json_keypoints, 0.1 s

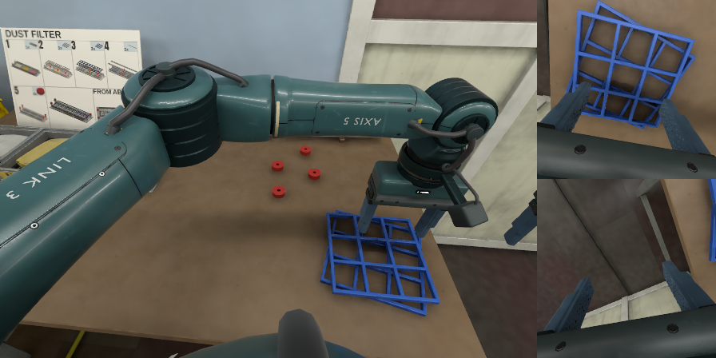R 385 -407 107, 0 0 -100, 23 97 0, 83. L 395 -171 109, 0 0 -100, 0 100 0, 83. Base. Head 6 43. Camera 112 8 464, 73 7 -68, 10 -100 0
{"right": {"points": [385.3, -407.2, 227.2, 373.2, -457.2, 107.1, 396.7, -356.9, 107.2]}, "left": {"points": [395.3, -171.3, 229.2, 395.1, -119.6, 109.3, 394.8, -222.3, 109.0]}, "base": [0.0, 0.0, 0.000], "head": [0.098, 0.751]}

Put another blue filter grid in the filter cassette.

{"right": {"points": [385.5, -407.0, 227.5, 373.4, -457.0, 107.5, 396.8, -356.7, 107.5]}, "left": {"points": [396.3, -171.1, 224.2, 396.1, -119.5, 104.3, 395.7, -222.2, 104.1]}, "base": [0.1, 0.2, 0.000]}
